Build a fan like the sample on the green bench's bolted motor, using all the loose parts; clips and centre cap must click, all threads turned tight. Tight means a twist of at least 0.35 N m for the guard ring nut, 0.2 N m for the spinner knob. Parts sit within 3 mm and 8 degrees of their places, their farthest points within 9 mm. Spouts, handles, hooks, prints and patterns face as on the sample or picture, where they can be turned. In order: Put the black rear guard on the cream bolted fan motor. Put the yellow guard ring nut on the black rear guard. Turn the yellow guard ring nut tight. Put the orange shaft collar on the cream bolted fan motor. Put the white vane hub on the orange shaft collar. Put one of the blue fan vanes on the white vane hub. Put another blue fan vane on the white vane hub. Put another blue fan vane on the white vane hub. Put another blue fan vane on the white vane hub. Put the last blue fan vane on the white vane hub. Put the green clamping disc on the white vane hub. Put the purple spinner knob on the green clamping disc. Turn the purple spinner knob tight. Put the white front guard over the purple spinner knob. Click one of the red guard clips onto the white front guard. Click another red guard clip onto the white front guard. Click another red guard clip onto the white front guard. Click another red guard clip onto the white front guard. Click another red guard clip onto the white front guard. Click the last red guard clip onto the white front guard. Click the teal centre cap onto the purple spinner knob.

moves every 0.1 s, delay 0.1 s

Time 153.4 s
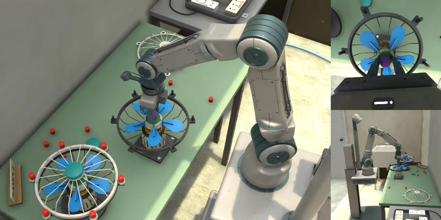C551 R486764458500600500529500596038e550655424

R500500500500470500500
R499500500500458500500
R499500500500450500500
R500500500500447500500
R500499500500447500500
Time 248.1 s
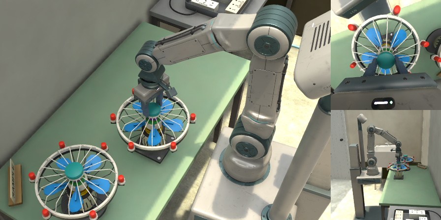C551 R486756458499600501432500427050e556652429

hold
hold
R500498500
R500497500
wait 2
R500499500500500500511
R500500500
R500501500
hold
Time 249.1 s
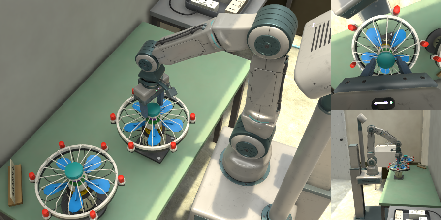C551 R486756458499600501432500427061e556652429

hold
hold
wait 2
R501495500
R501488500
R502477500
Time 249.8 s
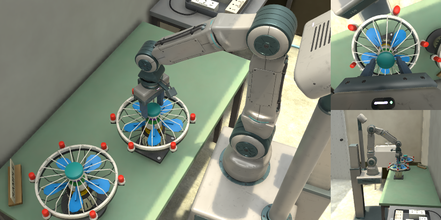C551 R486756458499600501432500427061e556652428

R504468499
R510459496
R515455493
R518458492
R516466493
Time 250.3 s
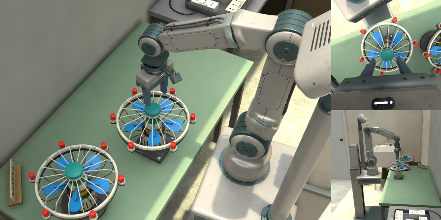C551 R489740457499600501432500427061e567652423

R511476496
R507486498
R503493499
hold
hold
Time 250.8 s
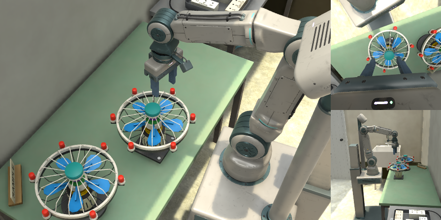C551 R495726454499600501432500427061e575653420

hold
hold
hold
hold
hold
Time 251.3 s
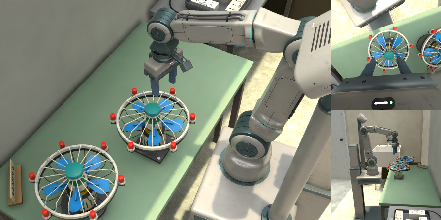C551 R495726454499600501432500427061e575653420

hold
hold
hold
hold
hold
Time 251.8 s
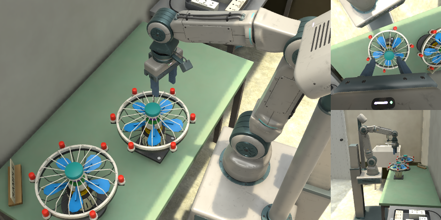C551 R495726454499600501432500427061e575653420

done
